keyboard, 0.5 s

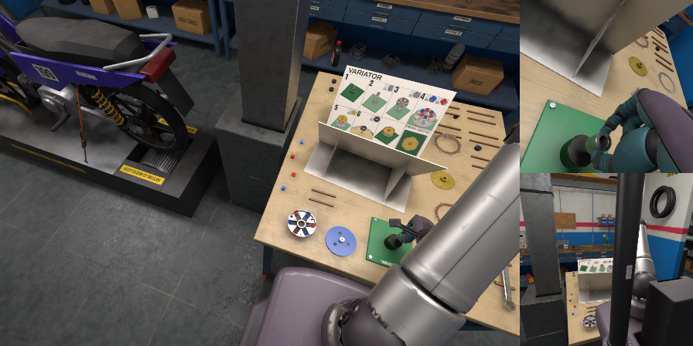R 470 801 265, -2 100 1, 57 0 82, 10, tips 16 29 124, 16 63 126, 7 45 63, -10 43 55, -22 42 51. Base. Camera 913, 0 85 53, 100 0 0

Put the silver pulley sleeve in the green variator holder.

> f13 x10
